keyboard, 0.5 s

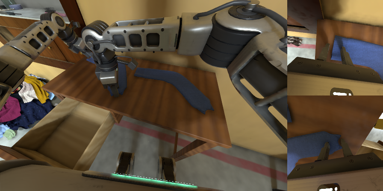R -117 303 280, -1 100 3, 16 3 -99, 37. L -326 299 562, 20 90 39, 90 -2 -43, 37. Base. Camera 1096, 0 77 64, 100 0 0

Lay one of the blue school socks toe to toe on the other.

R> a1 r3 w6 x23 L> d6 f2 s2 x23
